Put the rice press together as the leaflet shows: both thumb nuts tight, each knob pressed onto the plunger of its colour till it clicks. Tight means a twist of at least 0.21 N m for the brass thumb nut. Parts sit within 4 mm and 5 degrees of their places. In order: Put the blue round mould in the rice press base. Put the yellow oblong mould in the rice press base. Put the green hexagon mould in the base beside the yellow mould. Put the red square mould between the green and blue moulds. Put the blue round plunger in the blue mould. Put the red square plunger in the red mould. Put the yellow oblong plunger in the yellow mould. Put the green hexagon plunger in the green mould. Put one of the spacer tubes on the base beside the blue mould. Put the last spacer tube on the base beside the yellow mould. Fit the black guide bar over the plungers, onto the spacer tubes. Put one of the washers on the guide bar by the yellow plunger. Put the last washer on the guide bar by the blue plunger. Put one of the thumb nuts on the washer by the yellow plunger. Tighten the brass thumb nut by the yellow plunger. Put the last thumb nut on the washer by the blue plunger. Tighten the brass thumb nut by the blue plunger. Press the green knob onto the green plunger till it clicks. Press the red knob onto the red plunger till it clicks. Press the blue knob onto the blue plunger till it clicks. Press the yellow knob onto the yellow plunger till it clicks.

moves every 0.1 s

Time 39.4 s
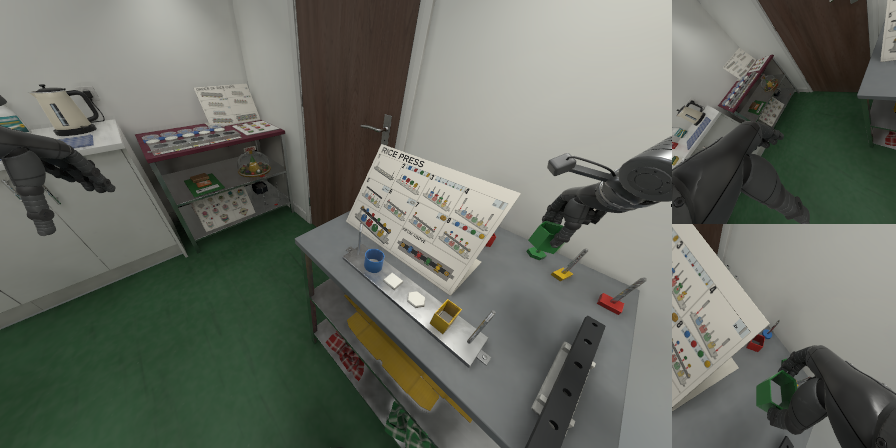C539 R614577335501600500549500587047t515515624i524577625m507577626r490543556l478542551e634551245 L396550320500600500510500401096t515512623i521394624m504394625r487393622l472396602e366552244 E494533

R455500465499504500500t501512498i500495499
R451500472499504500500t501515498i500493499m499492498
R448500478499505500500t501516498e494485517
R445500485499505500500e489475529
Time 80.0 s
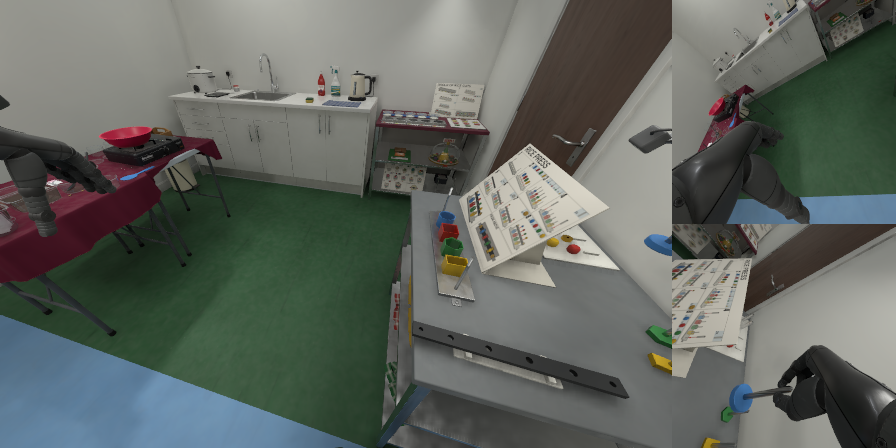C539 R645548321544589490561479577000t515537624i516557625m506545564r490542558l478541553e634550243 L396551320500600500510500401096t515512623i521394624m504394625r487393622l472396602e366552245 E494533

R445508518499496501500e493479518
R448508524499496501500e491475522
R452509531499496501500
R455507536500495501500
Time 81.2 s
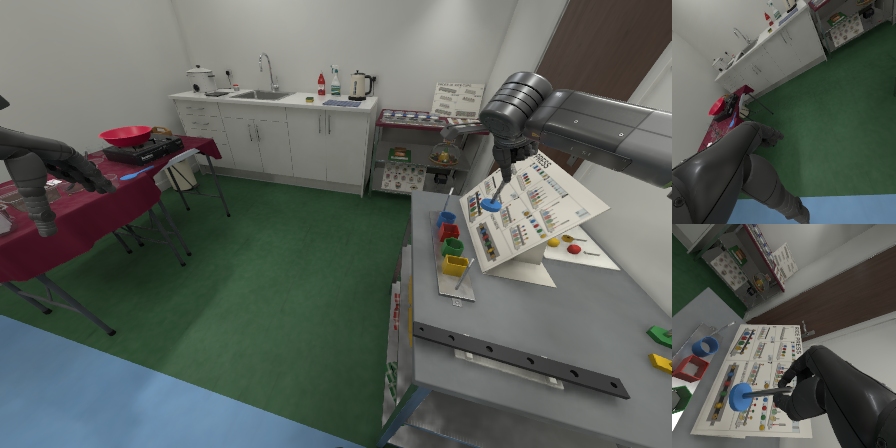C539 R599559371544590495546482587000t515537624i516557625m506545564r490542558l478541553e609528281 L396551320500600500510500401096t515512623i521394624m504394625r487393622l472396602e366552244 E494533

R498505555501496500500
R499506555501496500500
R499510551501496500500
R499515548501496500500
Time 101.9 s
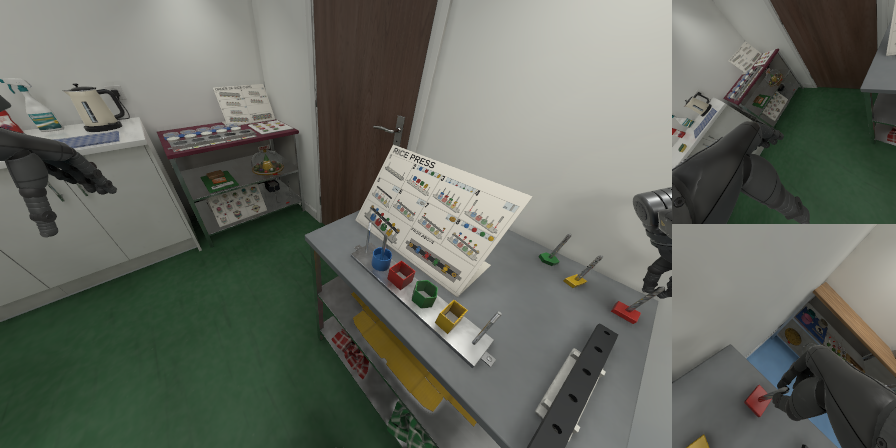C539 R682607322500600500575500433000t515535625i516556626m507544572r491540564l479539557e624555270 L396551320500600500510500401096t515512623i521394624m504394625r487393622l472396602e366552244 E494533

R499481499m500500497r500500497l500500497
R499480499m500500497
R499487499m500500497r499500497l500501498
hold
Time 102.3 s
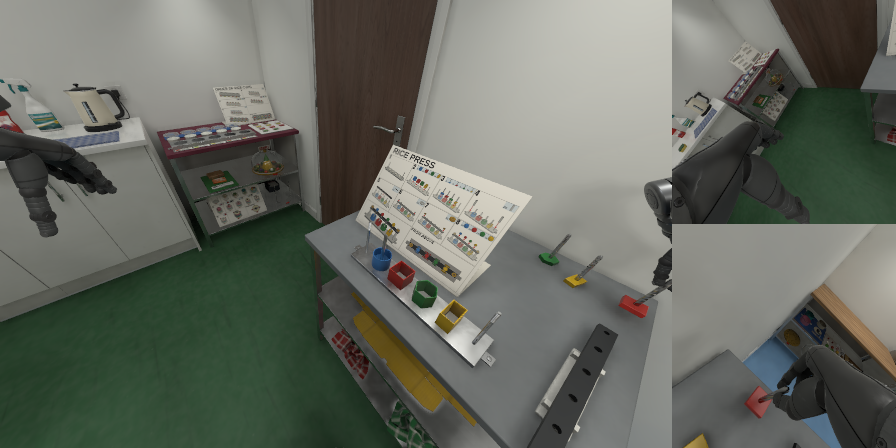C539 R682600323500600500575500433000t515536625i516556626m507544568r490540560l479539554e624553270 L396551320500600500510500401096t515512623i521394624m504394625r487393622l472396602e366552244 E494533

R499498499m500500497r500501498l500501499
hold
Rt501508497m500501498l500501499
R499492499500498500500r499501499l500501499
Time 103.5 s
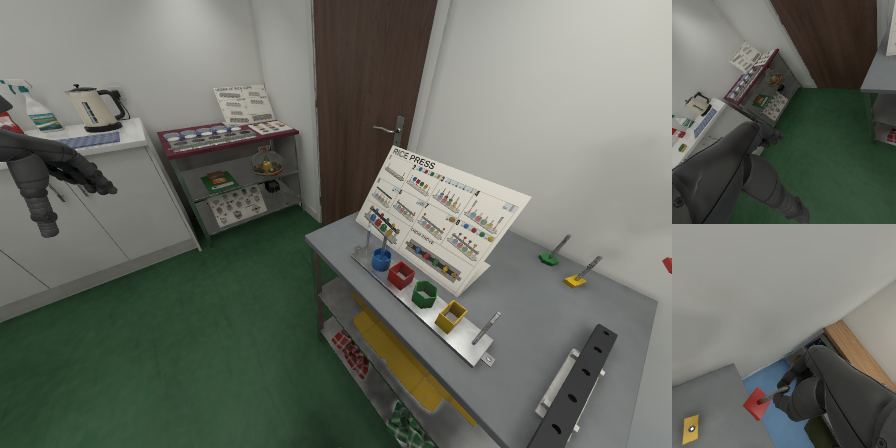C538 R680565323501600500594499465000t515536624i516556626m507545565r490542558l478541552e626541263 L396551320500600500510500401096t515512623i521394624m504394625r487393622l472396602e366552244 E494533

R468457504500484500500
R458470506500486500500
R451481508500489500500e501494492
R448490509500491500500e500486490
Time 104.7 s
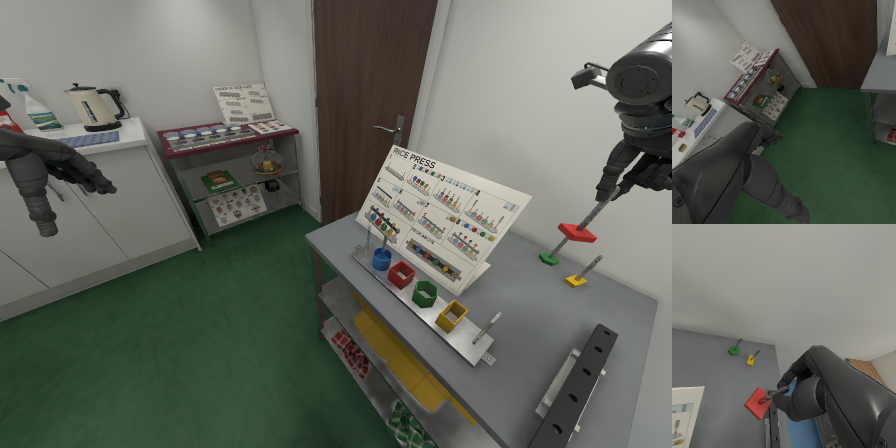C539 R618550333502600501600497510000t515536624i516556626m507545565r490542557l478541552e622523260 L396551320500600500510500401096t515512623i521394624m504394625r487393622l472396602e366552244 E494533

R442499509500491501500
R442499509500491501500
R442499509500491501500
R443499509500492501500
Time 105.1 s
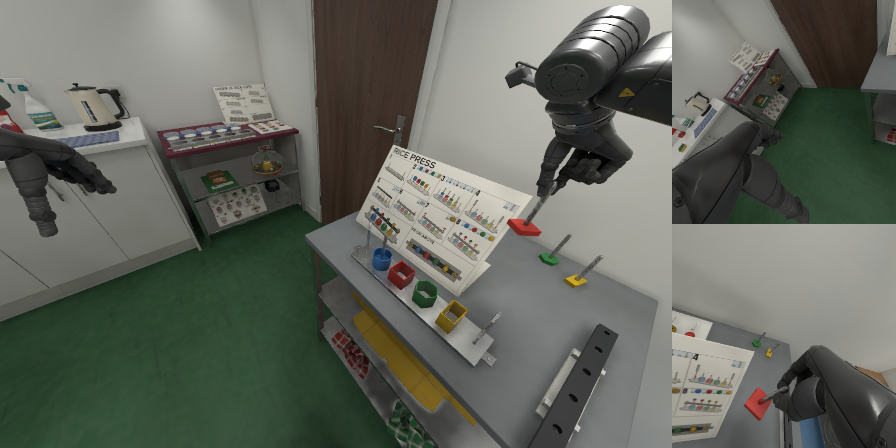C539 R593550337502600501597498522000t515536624i516556626m507545565r490542557l478541552e614516268 L396551320500600500510500401096t515512623i521394624m504394625r487393622l472396602e366552244 E494533

R444499509500492500500
R444499509500491500500e469481518
R444499508500491501500e465476514
R444501508501491501500e465481515
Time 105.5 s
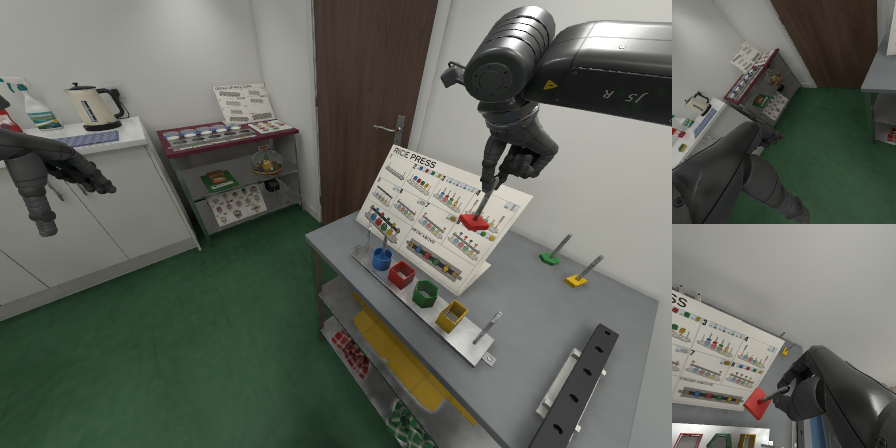C539 R570550341502600501594498534000t515536624i516556626m507545565r490542557l478541552e601508276 L396551320500600500510500401096t515512623i521394624m504394625r487393622l472396602e366552244 E494533

R445508508501490501500e467490518
R450519507500488500500
R461530506500485500500
R473540504500483500500
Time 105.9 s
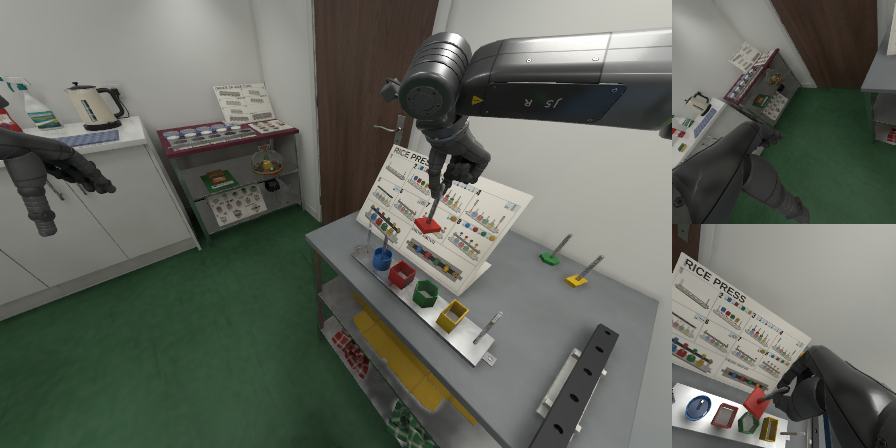C539 R549558344502600502587497550000t515536624i516556626m507545565r490542557l478541552e590507283 L396551320500600500510500401096t515512623i521394624m504394625r487393622l472396602e367552244 E494533

R485549502501482501500
R494553500501482501500
R500553499500483501500
R501549499500486500500
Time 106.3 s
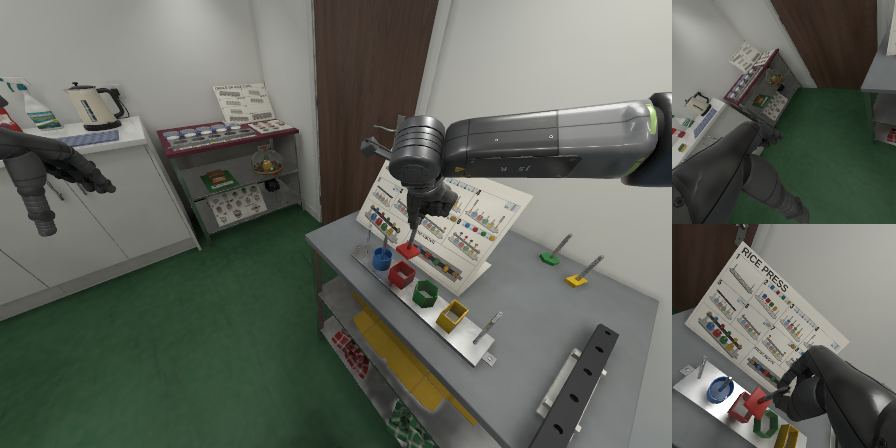C539 R544579345501600502571497570000t515536624i516556626m507545565r490542557l478541552e593516288 L396551320500600500510500401096t515512623i521394624m504394625r487393622l472396602e366552244 E494533

R501538499501491500500
R501524499
R501511499
hold
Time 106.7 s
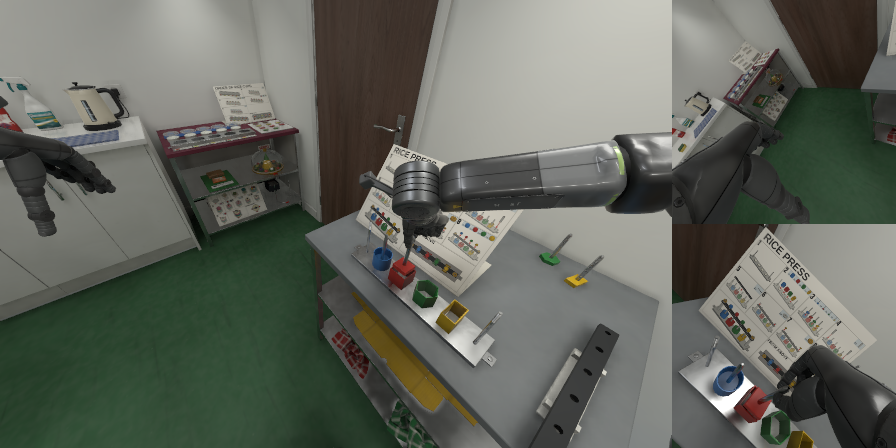C539 R544591345501600503565497576000t515536624i516556626m507545565r490542557l478541552e595521290 L396551320500600500510500401096t515512623i521394624m504394625r487393622l472396602e366552244 E494533

hold
hold
hold
hold
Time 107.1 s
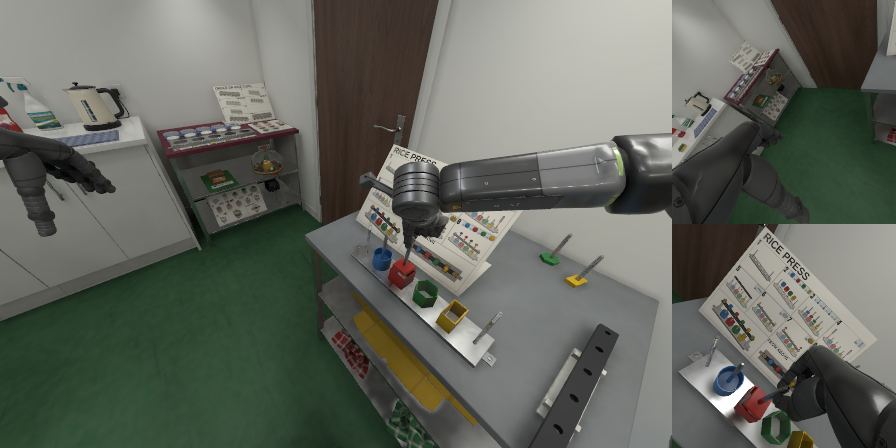C539 R544591345501600503565497576000t515536624i516556626m507545565r490542557l478541552e595521290 L396551320500600500510500401096t515512623i521394624m504394625r487393622l472396602e366552244 E494533

R502499499
hold
R502499499
hold
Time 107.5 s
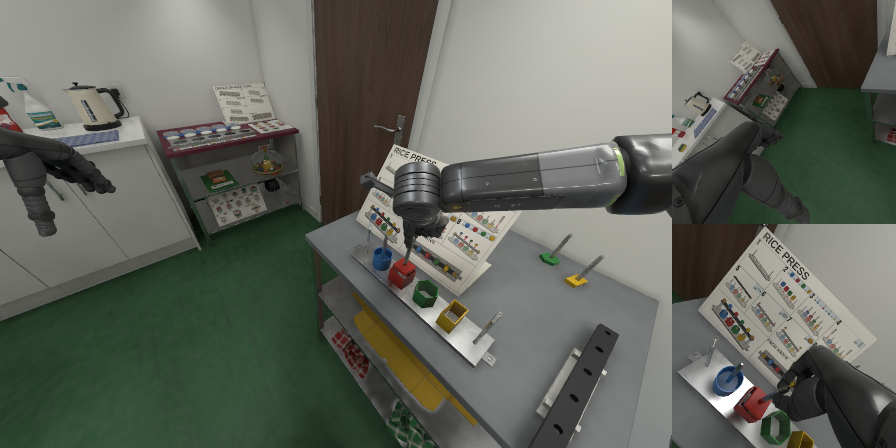C539 R544591345501600503565497576000t515536624i516556626m507545565r490542557l478541552e595521290 L396551320500600500510500401096t515512623i521394624m504394625r487393622l472396602e366552244 E494533

hold
R500502500500499499500
R500505500501498498500
R500508500
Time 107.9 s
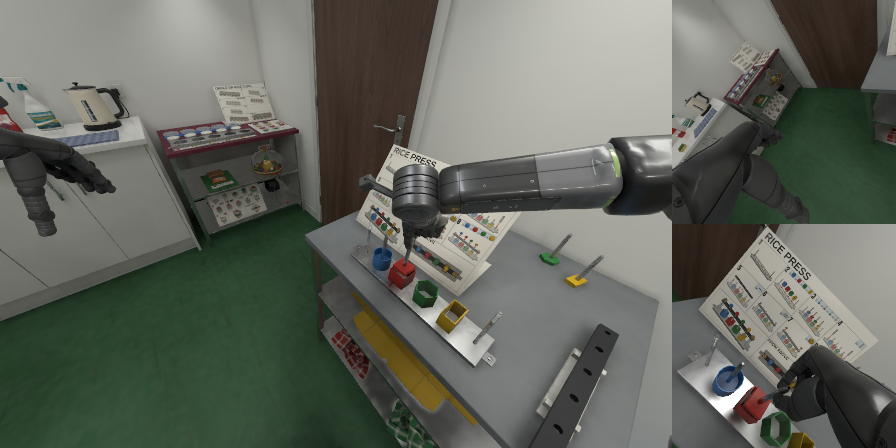C539 R544593345503600504564495576000t515536624i516556626m507545565r490542557l478541552e595522290 L396551320500600500510500401096t515512623i521394624m504394625r487393622l472396602e366552244 E494533

R501510499
R501512499
R501514499
R501513499
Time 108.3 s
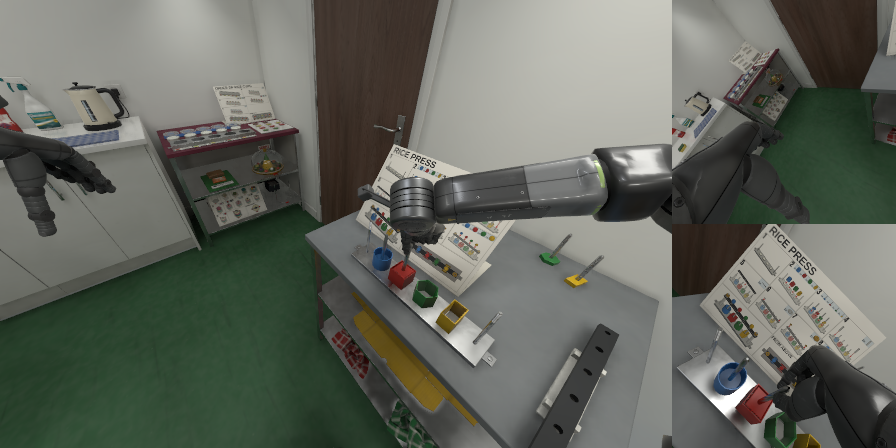C539 R544598345503600504564495577000t515536624i516556626m507545565r490542557l478541552e594524292 L396551320500600500510500401096t515512623i521394624m504394625r487393622l472396602e366552244 E494533

R501513499
R501511499
R501508499
R501504499
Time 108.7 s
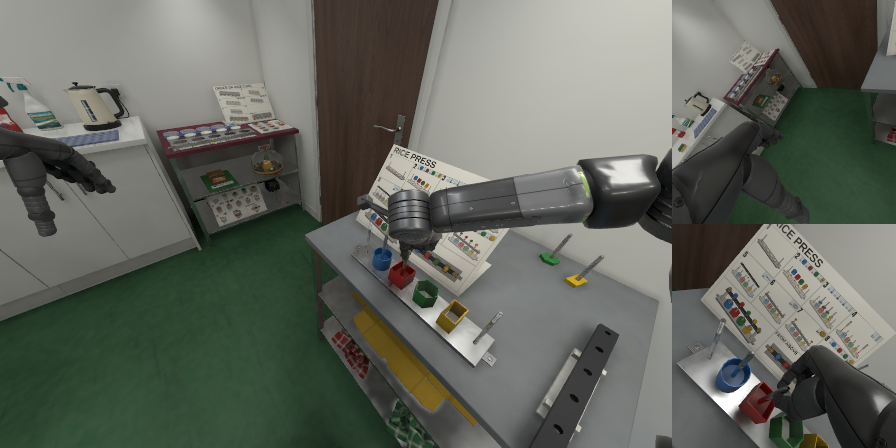C539 R544603345503600504564495577000t515536624i516556626m507545565r490542557l478541552e594526293 L396551320500600500510500401096t515512623i521394624m504394625r487393622l472396602e366552244 E494533

Rt502507498
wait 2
Rt501503499i501496499
Rt499500500i500501500
Rt500499500
Rt500499500i500502500
Rt500498500
Rt500497500i499503500
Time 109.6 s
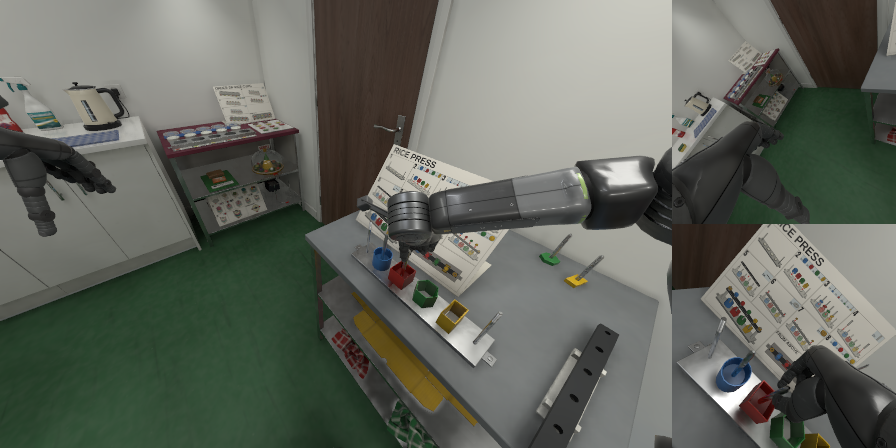C539 R544603345503600504564495577003t515533624i516558626m507545565r490542557l478541552e594527293 L396551320500600500510500401096t515512623i521394624m504394625r487393622l472396602e366552244 E494533

Rt500493500i499508500m500500502r500498502l500499502
Rt500495500m500501504r500499504l501498503
Rt500498500m500499506l500499502
Rm499500504r500500502l501498503
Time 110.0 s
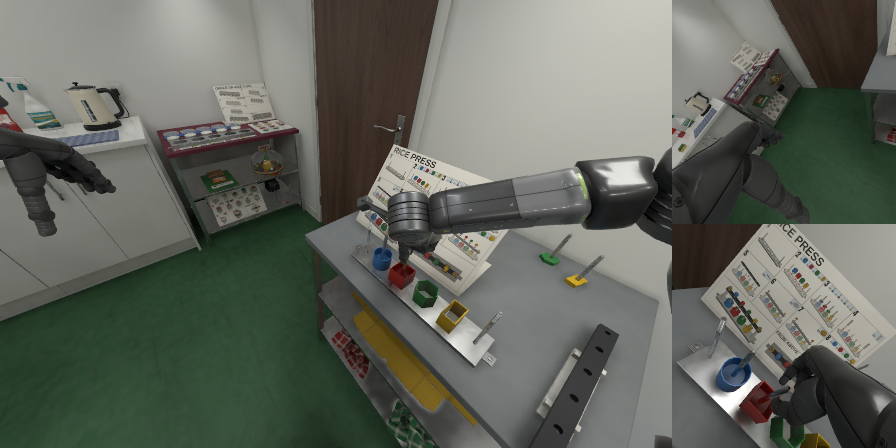C539 R544603345503600504564495577012t515528624i515565626m507545569r490541561l478540555e594527293 L396551320500600500510500401096t515512623i521394624m504394625r487393622l472396602e366552244 E494533

Rr500500502l501499503
Rm500500502r500500502
Rm500500502r500500502l500500502
Rr500500502
Rm500500501r500500502l500500501
R501497499m500499501l500501501
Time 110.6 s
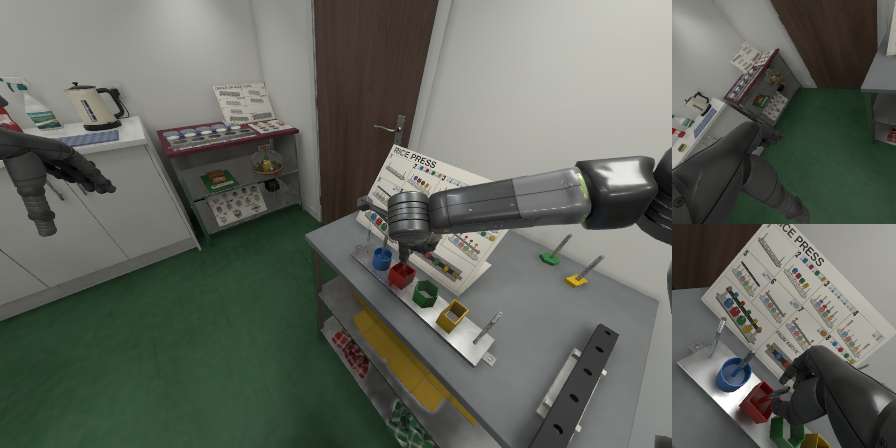C539 R544603345503600504564495577012t515528624i515566626m506545573r490541564l478538559e594527293 L396551320500600500510500401096t515512623i521394624m504394625r487393622l472396602e366552244 E494533

R501487499r500499501
R503477498500501500500t500498500i500501499m500499501r500499501
R516475494499504499500
R531479489498508499500
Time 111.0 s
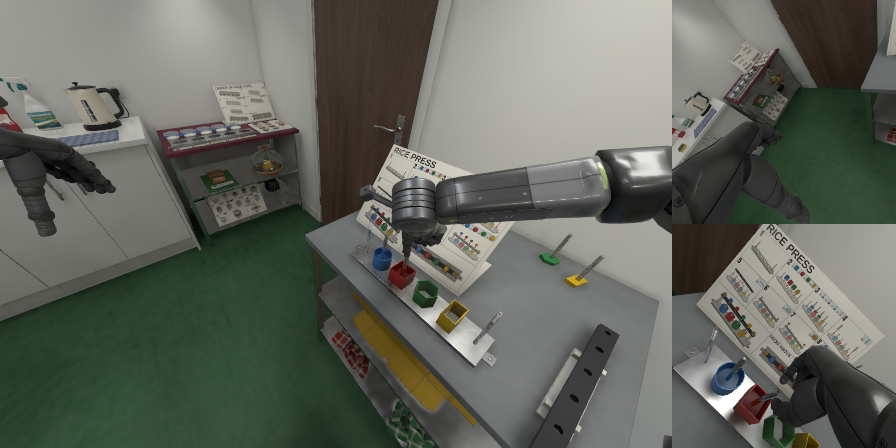C539 R547596344504600504566495575013t515527624i515566625m506543574r490540566l478539559e596524290 L396551320500600500510500401096t515512623i521394624m504394625r487393622l472396602e367552244 E494533

R544484485498513499500
R552488483498516499500e529500476
R554491482498517500500e529502474
R555491483499518500500e530505472
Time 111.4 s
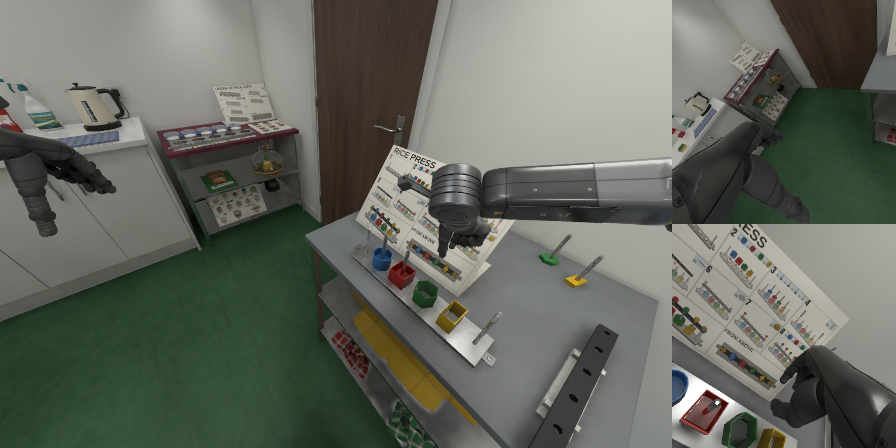C539 R567591338505600500580496560014t515527624i515567625m506543574r490540566l478539559e608524280 L396551320500600500510500401096t515512623i521394624m504394625r487393622l472396602e366552244 E494533

R556493485500519501500e529510472
R557494488501519501500e529512470
R558496492502518502500
R558498496503517503500
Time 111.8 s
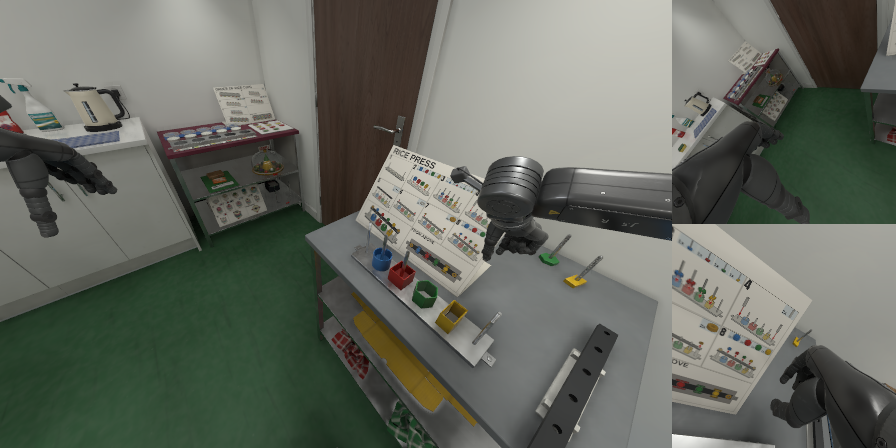C539 R590589333502600500593498537014t515527624i515567625m506543574r490540566l478539559e620529268 L396551320500600500510500401096t515512623i521394624m504394625r487393622l472396602e366552244 E494533

R558500501503517503500e521527478
R557503504504516501500e515522483
R556505506504516500500e511519487
R555505509504516499500e507516493
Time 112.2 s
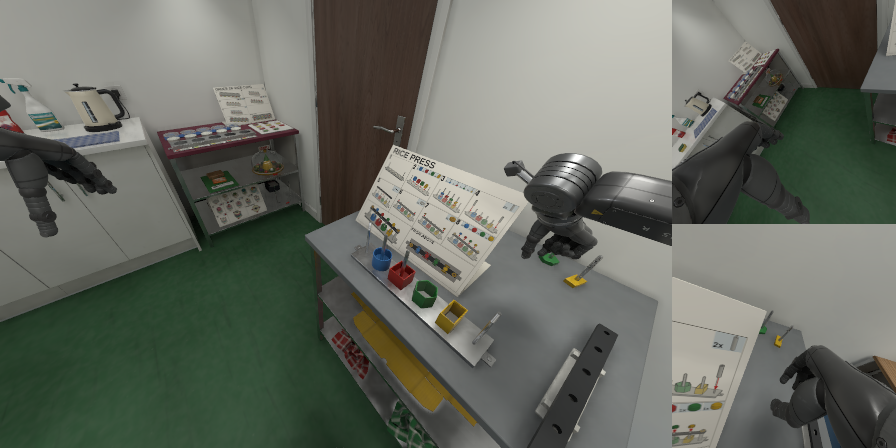C539 R614590335499600505599500513014t515527624i515567625m506543574r490540566l478539559e627539260 L396551320500600500510500401096t515512623i521394624m504394625r487393622l472396602e366552244 E494533

R554506510502515498500
R554506511501514497500
R554505511501511497500
R555504512500509498500
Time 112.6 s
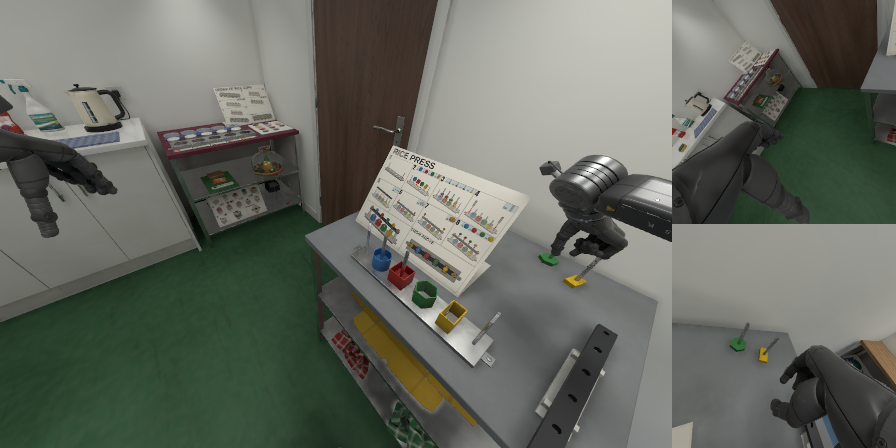C538 R637593340503600507600498493014t515527624i515567625m506543574r490540566l478539559e628542261 L396551320500600500510500401096t515512623i521394624m504394625r487393622l472396602e366552244 E494533

R556503512499507500500
R554502512498506501500
R550501511497506501500
R545500510497506501500
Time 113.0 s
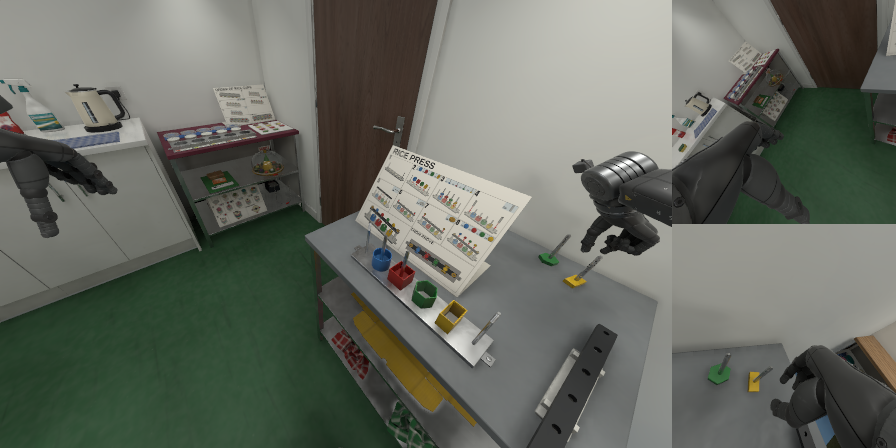C538 R660595344501600503599499483014t515527624i515567625m506543574r490540566l478539559e623542269 L396551320500600500510500401096t515512623i521394624m504394625r487393622l472396602e366552244 E494533

R534503508498505501500
R520508505499504500500
R509508503
hold
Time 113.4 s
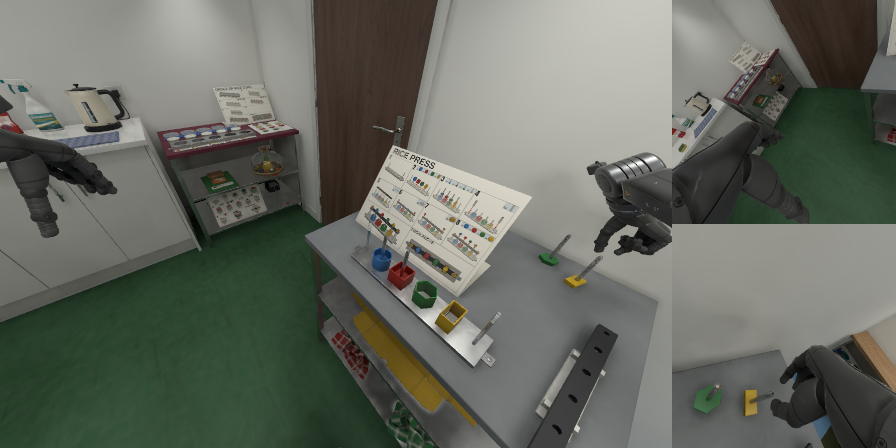C539 R671598346500600500597500477014t515527624i515567625m506543574r490540566l478539559e618545278 L396551320500600500510500401096t515512623i521394624m504394625r487393622l472396602e366552244 E494533

hold
R499498500500500500500
hold
hold
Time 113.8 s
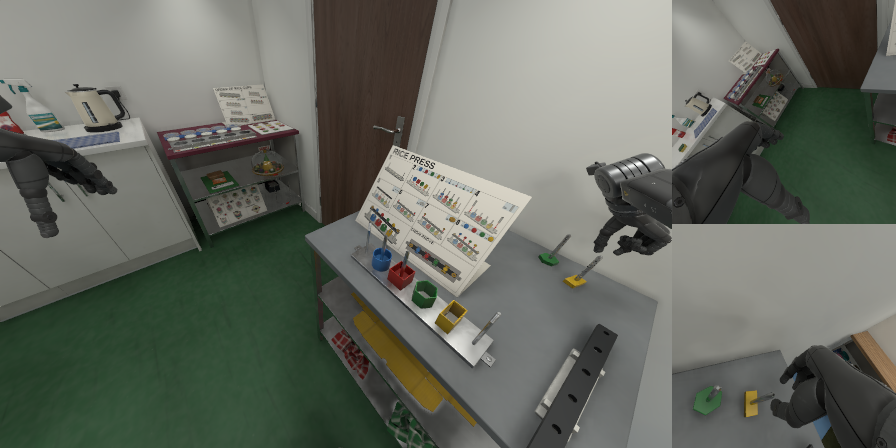C538 R671598347500600500597500477014t515527624i515567625m506543574r490540566l478539559e617545279 L396551320500600500510500401096t515512623i521394624m504394625r487393622l472396602e366552244 E494533

R498507500
R497514500
R498518500
R499516500
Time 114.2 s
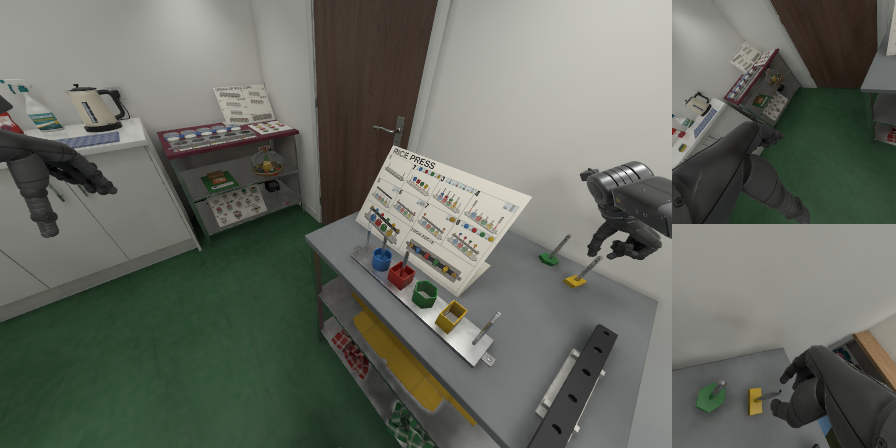C538 R670603347500600500597500477014t515527624i515567625m506543574r490540566l478539559e617547279 L396551320500600500510500401096t515512623i521394624m504394625r487393622l472396602e366552244 E494533

R499513499
R499510499
R500505498
hold
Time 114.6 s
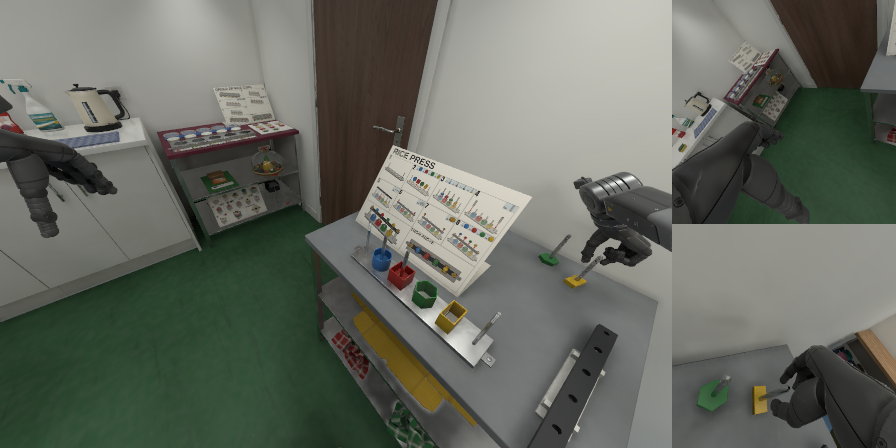C539 R670608347500600500597500477014t515527624i515567625m506543574r490540566l478539559e617549279 L396551320500600500510500401096t515512623i521394624m504394625r487393622l472396602e366552244 E494533

hold
Rt500503500i499499500
Rt500505500i500497500
Rt500505500
Rt500505500i500497500
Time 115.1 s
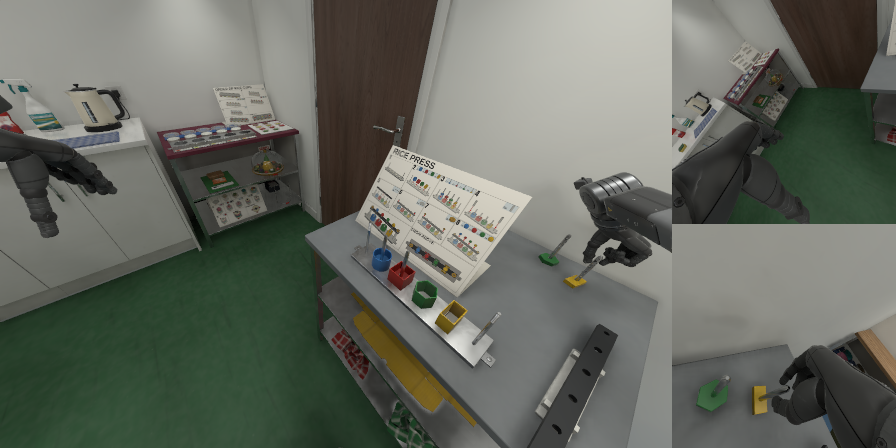C539 R670608347500600500597500477008t515531624i515564625m506543574r490540566l478539559e617549279 L396551320500600500510500401096t515512623i521394624m504394625r487393622l472396602e366552244 E494533

Rt500504500i500497500
Rt500504500i500497500
Rt500504500i500496500
Rt500504500i500496500
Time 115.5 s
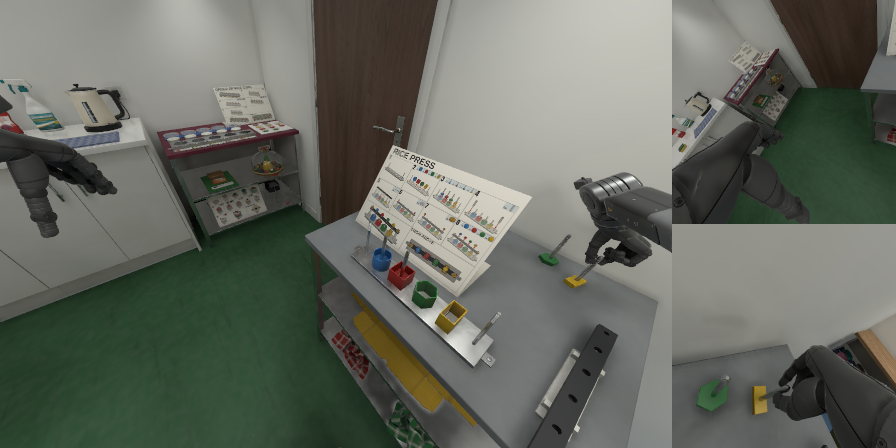C539 R670608347500600500597500477001t515536624i516560625m506543574r490540566l478539559e617549279 L396551320500600500510500401096t515512623i521394624m504394625r487393622l472396602e366552244 E494533

Rt500505500i500496500
Rt500500499i500498500
Rt500504499i500497499
Rt501506498i501494498m500500497r500500497l501500497
R499497499i501495498
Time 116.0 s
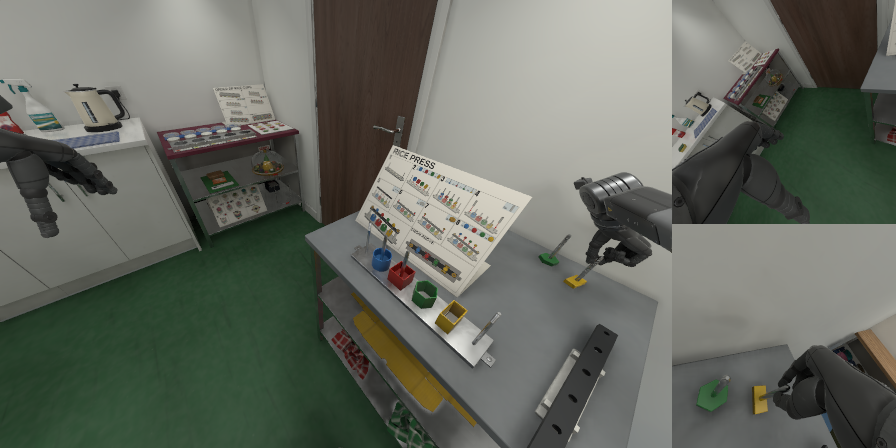C539 R670608347500600500597500477000t515537624i516559625m506543573r490540565l478539559e617549279 L396551320500600500510500401096t515512623i521394624m504394625r487393622l472396602e366552244 E494533

R499492499t501507498i501494498m500500497r500500497
R500485499m500500497r500500497l500500498
R500481499m500500497l500500498
R499480499m500500497r500500497l500501498
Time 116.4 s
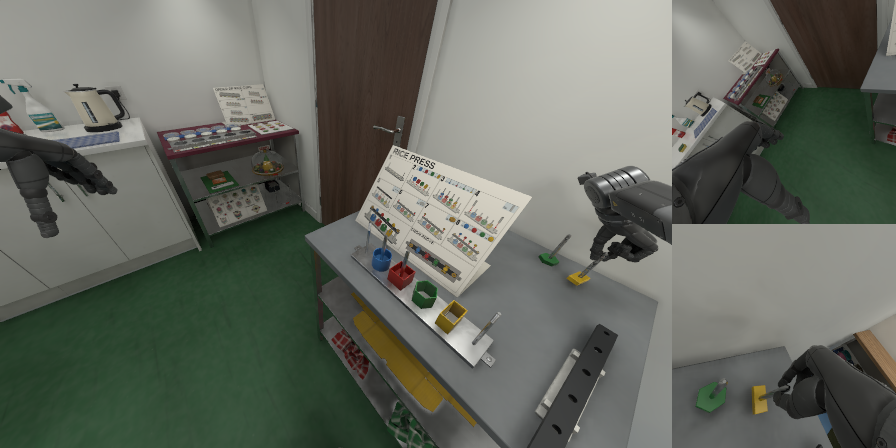C539 R670604347500600500597500477000t515538624i516558625m506544569r490540561l479539555e617547279 L396551320500600500510500401096t515512623i521394624m504394625r487393622l472396602e366552244 E494533

R499487499m500500497r500501498l501501498
R499494499m500500497r500501498
Rl500501498
hold
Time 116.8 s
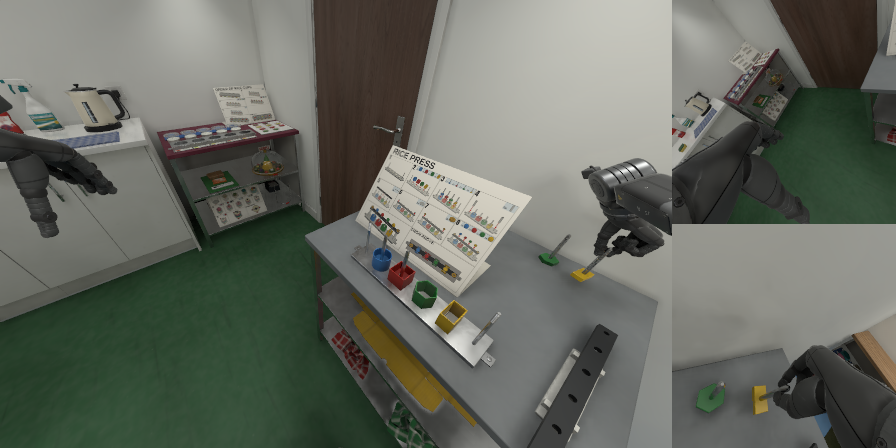C538 R670601347500600500597500477000t515538624i516558625m507544566r490541559l479541553e617546279 L396551320500600500510500401096t515512623i521394624m504394625r487393622l472396602e366552244 E494533

Rm500501499r500501499
hold
hold
R499498498
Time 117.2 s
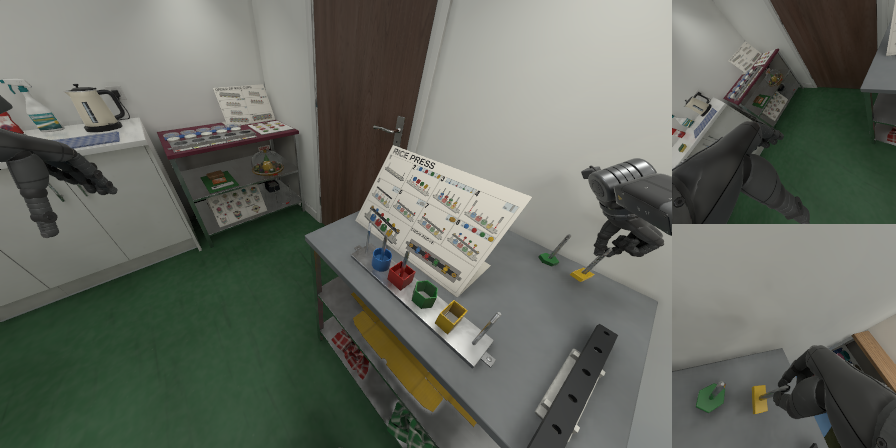C539 R670601347500600500597500477000t515538624i516558625m507545565r490541558l478541552e617546279 L396551320500600500510500401096t515512623i521394624m504394625r487393622l472396602e366552244 E494533

R498498498
hold
hold
hold
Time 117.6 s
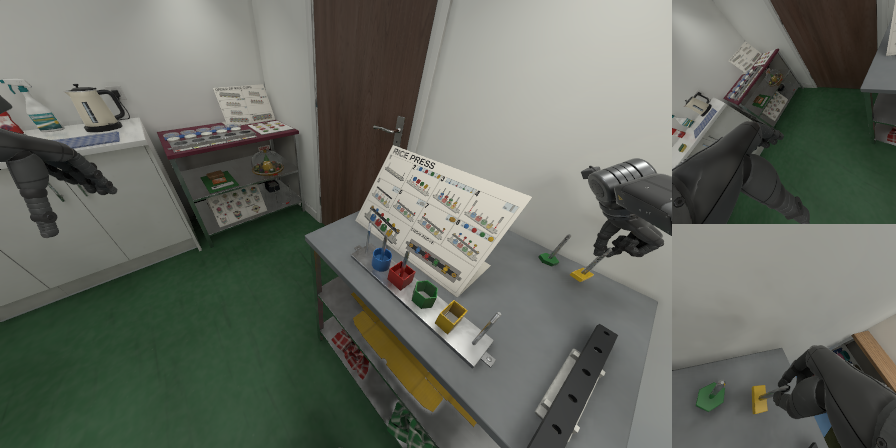C539 R670601347500600500597500477000t515538624i516558625m507545565r490541558l478541552e618546278 L396551320500600500510500401096t515512623i521394624m504394625r487393622l472396602e366552244 E494533

R494486497500499500500
R485476495
R470478490500498500500
R457488486500497500500
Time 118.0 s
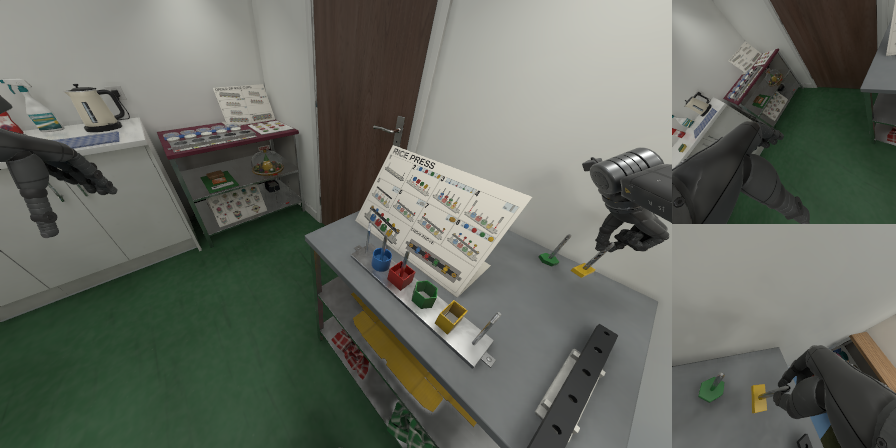C539 R664595345500600500598500479000t515538624i516558625m507545565r490541558l478541552e621542273 L396551320500600500510500401096t515512623i521394624m504394625r487393622l472396602e366552244 E494533

R450494484500496500500
R448496483500496500500
R447496483500496501500
R446496483500496501500
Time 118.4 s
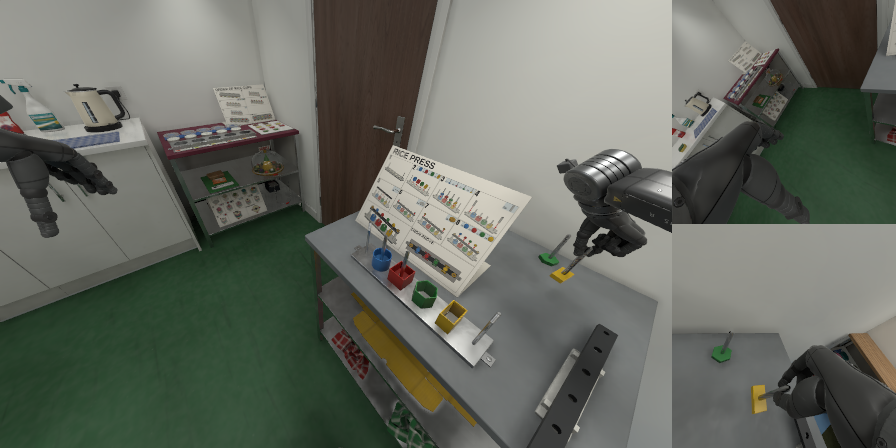C538 R645593339501600501599499484000t515538624i516558625m507545565r490541558l478541552e626543263 L396551320500600500510500401096t515512623i521394624m504394625r487393622l472396602e366552244 E494533

R447495483499496501500
R446496483499496501500e500496498
R446496483499496501500e498494502
R445496483499496500500e496494506
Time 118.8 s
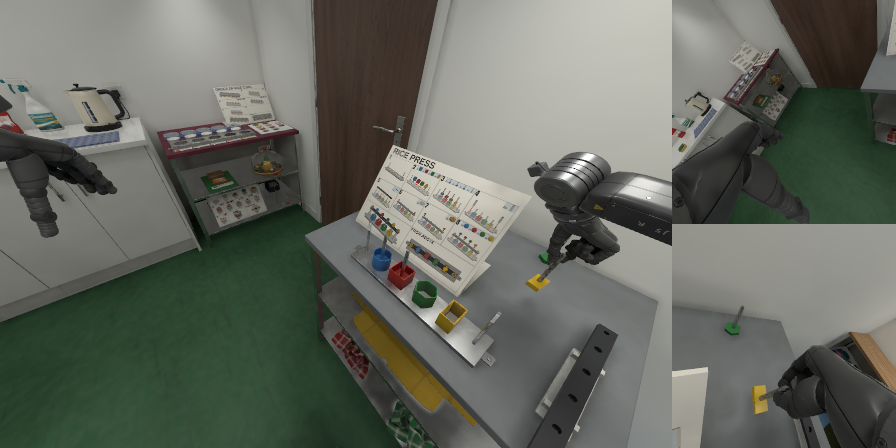C539 R624592333501600501599499489000t515538624i516558625m507545565r490541558l478541552e627542262 L396551320500600500510500401096t515512623i521394624m504394625r487393622l472396602e366552244 E494533

R446496483499496501500e494493509
R446496484499496501500e492490512
R447495484500496501500e489488515
R446496483499495500500e486487519
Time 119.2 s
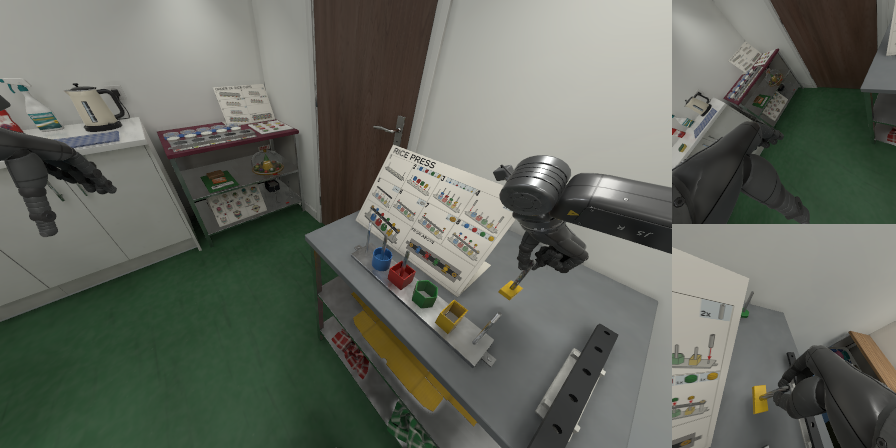C539 R599590325501600501600499496000t515538624i516558625m507545565r490541558l478541552e624538266 L396551320500600500510500401096t515512623i521394624m504394625r487393622l472396602e366552244 E494533

R445496483499495501500e482485522
R446496484499496501500e476475523
R447497484499496501500e470465522
R451497484499497501500e469470521
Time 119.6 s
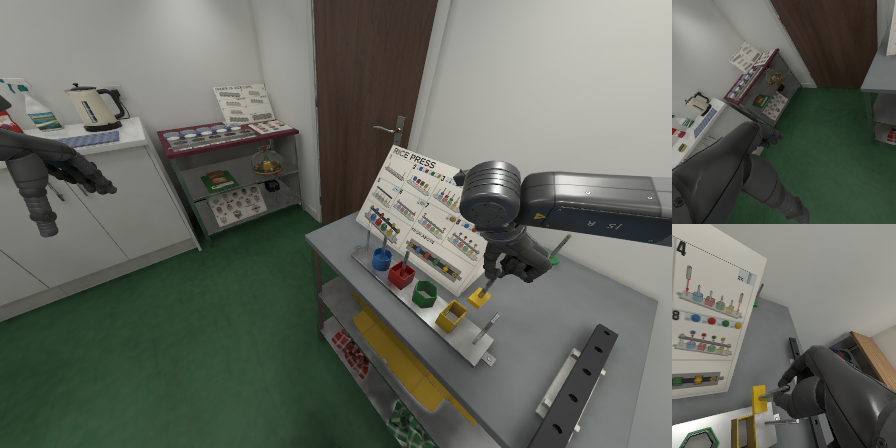C539 R577589318501600501600499503000t515538624i516558625m507545565r490541558l478541552e615528275 L396551320500600500510500401096t515512623i521394624m504394625r487393622l472396602e366552244 E494533

R464504488499498501500e476484518
R479512493
R492511497500499501500
hold
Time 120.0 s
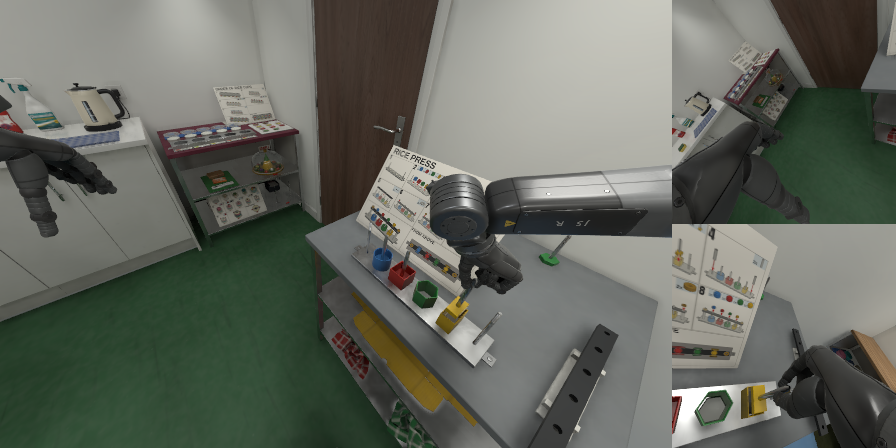C539 R566592315501600500600499505000t515538624i516558625m507545565r490541558l478541552e608524281 L396551320500600500510500401096t515512623i521394624m504394625r487393622l472396602e366552244 E494533

hold
R500499499
hold
hold
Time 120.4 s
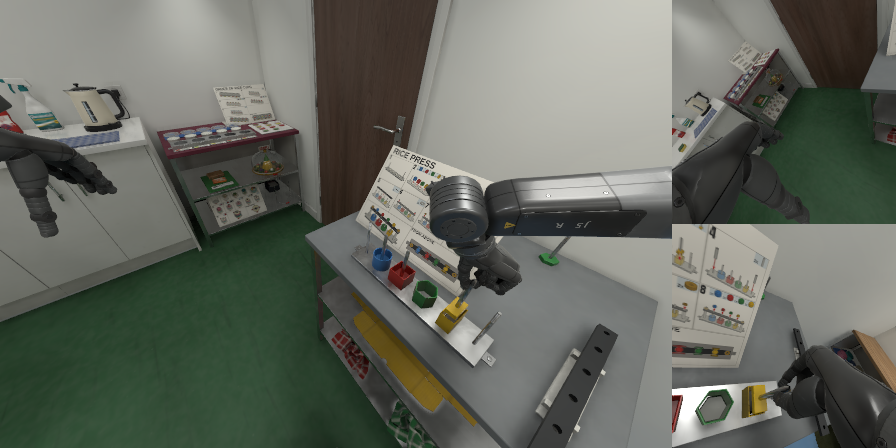C539 R566592315501600500600499505000t515538624i516558625m507545565r490541558l478541552e608524281 L396551320500600500510500401096t515512623i521394624m504394625r487393622l472396602e366552244 E494533

hold
R501500500
hold
hold
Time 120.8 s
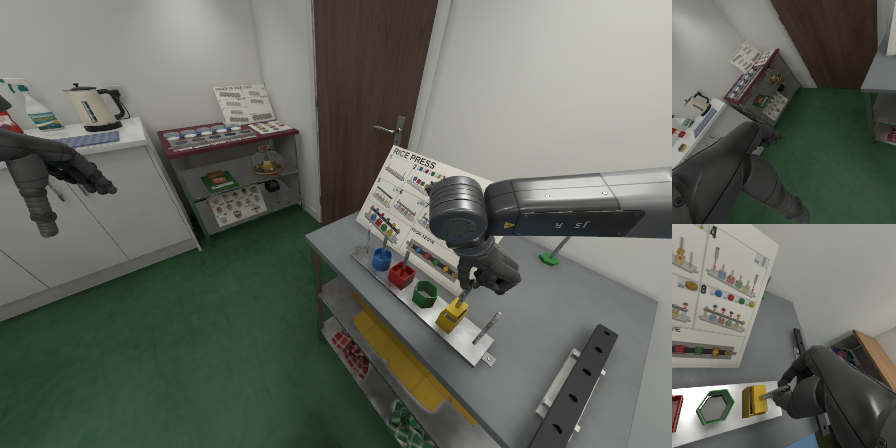C539 R566592315500600500600500505000t515538624i516558625m507545565r490541558l478541552e608524281 L396551320500600500510500401096t515512623i521394624m504394625r487393622l472396602e366552244 E494533

R501499499
hold
hold
R501503500499500500500
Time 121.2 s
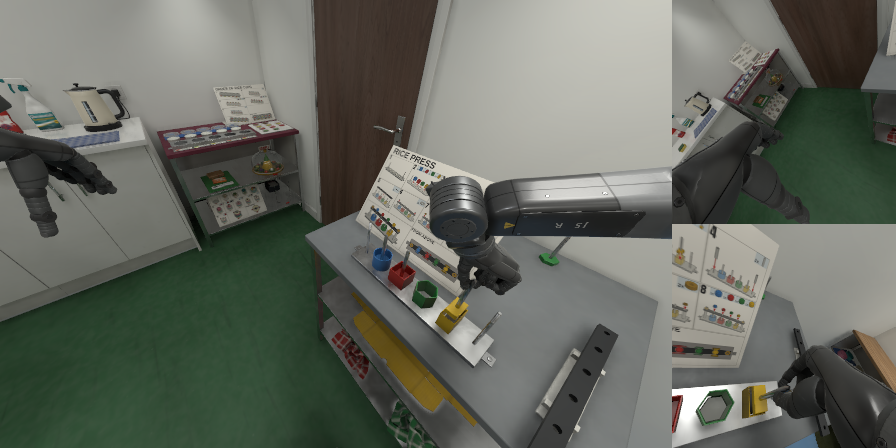C539 R566592315500600500600499505000t515538624i516558625m507545565r490541558l478541552e608525281 L396551320500600500510500401096t515512623i521394624m504394625r487393622l472396602e366552244 E494533

R502507500498501500500
R502512500
R501514500
R500516499
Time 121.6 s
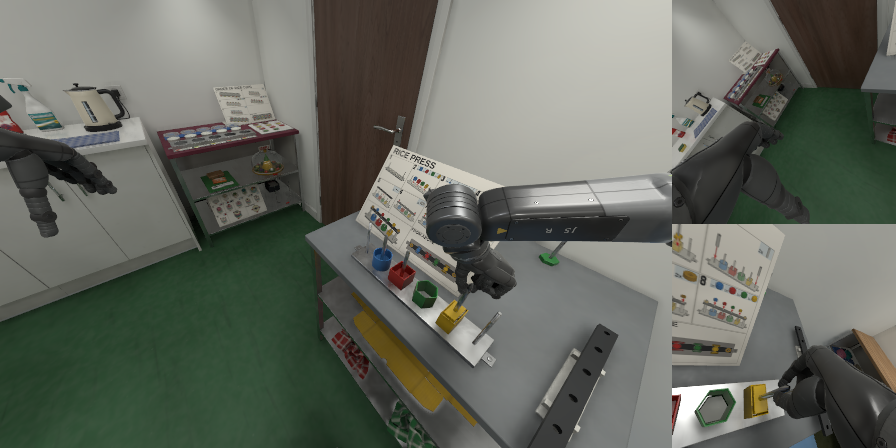C539 R567597315501600498600500504000t515538624i516558625m507545565r490541558l478541552e608527283 L396551320500600500510500401096t515512623i521394624m504394625r487393622l472396602e366552244 E494533

R500516498
R501514499
R501510499
hold
